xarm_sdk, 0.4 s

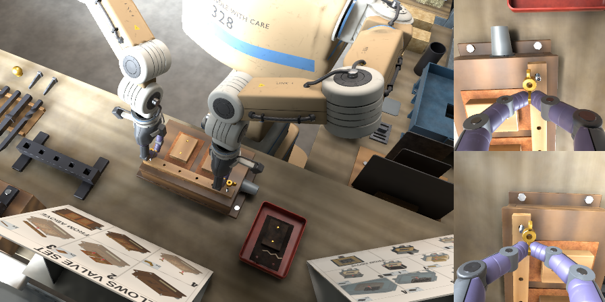R 409 -65 126, 0 0 -100, -99 -14 0, 0, tips 0 -8 146, 0 6 146. L 381 121 125, 0 0 -100, 99 14 0, 0, tips 0 8 145, 0 -6 146. Base. Camera 735 312 984, -43 -23 -87, -53 85 4
right.set_servo_cartesian([408.7, -64.7, 126.1, -179.9, -0.1, -82.2])
right.set_gripper_position(0)
right.move_thumb(0.0, -7.8, 145.5)
right.move_index(0.0, 6.2, 146.5)
left.set_servo_cartesian([380.7, 121.0, 125.3, -180.0, -0.3, 98.0])
left.set_gripper_position(0)
left.move_thumb(0.0, 8.1, 145.3)
left.move_index(0.0, -6.3, 146.1)
base.move(0.0, 0.0, 0.0)

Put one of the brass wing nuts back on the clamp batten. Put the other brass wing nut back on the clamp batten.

right.set_servo_cartesian([407.9, -65.2, 124.8, -179.9, -0.1, -82.2])
right.move_thumb(0.0, 7.6, 137.9)
right.move_index(0.0, -17.1, 133.3)
left.set_servo_cartesian([380.7, 121.1, 125.3, -179.9, -0.3, 98.0])
left.move_thumb(0.0, -5.4, 138.6)
left.move_index(0.0, 15.8, 134.0)
base.move(-0.1, 0.1, 0.0)
